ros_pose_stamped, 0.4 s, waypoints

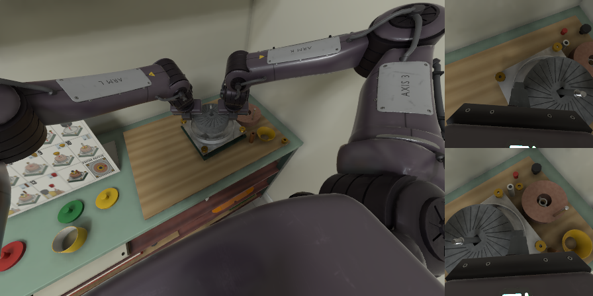R 554 -280 987, 45 -20 -87, -41 -91 0, 0. L 626 -124 988, 45 -20 -87, -42 -91 -1, 0. Base. Head -25 54. Camera 125 -34 1438, 52 -25 -82, -43 -90 0
right_pose: {position: {x: 0.5540, y: -0.2799, z: 0.9874}, orientation: {x: 0.945, y: -0.204, z: 0.249, w: 0.054}}
right_gripper: {position: 0.0000}
left_pose: {position: {x: 0.6258, y: -0.1236, z: 0.9883}, orientation: {x: 0.944, y: -0.208, z: 0.251, w: 0.051}}
left_gripper: {position: 0.0000}
base: {forward: 0.0000, left: 0.0000, turn_left: 0.000}
head: {pan: -0.441, tilt: 0.951}

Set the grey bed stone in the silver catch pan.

right_pose: {position: {x: 0.5583, y: -0.2708, z: 0.9914}, orientation: {x: 0.944, y: -0.205, z: 0.254, w: 0.042}}
right_gripper: {position: 0.0007}
left_pose: {position: {x: 0.6198, y: -0.1363, z: 0.9923}, orientation: {x: 0.940, y: -0.218, z: 0.253, w: 0.067}}
base: {forward: 0.0002, left: 0.0001, turn_left: 0.000}
